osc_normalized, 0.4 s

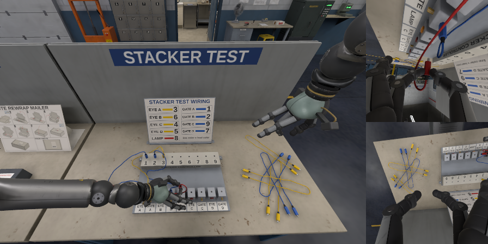R 443 -347 436, 0 0 -100, 0 100 0, 23, tips 0 -21 145, 23 103 129, 0 19 146, -23 103 129. L 374 19 144, 33 -70 -63, 90 43 0, 7, tips 0 14 144, 23 -77 145, 0 -12 146, -23 -78 145. Base. Head 0 45. Camera 136 -1 793, 70 0 -71, 0 -100 0

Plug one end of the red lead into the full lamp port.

[0.000, 0.002, 0.001, 0.000, 0.000, 0.000, 0.64, 0.000, 0.000, 0.000, 0.000, 0.000, 0.000, 0.000, 0.000, 0.000, 0.000, 0.000, 0.000, -0.008, -0.009, -0.203, -0.034, 0.002, 0.002, 1.00, 0.000, 0.025, 0.016, 0.000, 0.000, 0.000, 0.000, -0.037, 0.027, 0.000, 0.000, 0.000, 0.000, 0.000, 0.000, 0.000, 0.000]
